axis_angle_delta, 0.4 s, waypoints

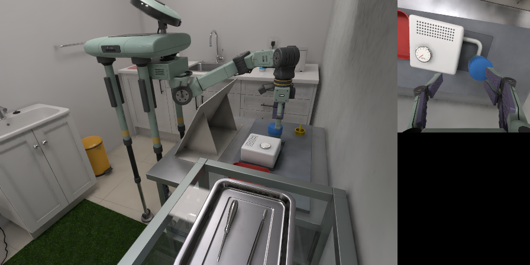R 750 -140 157, 0 -1 -100, -13 99 -1, 84. Base. Camera 816 -965 544, -41 78 -48, 90 43 -6

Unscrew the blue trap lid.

position: 1.0 5.0 -0.4; rotation: 0.42 0.14 0.90 1.0
base: 0.0 0.0 0.0
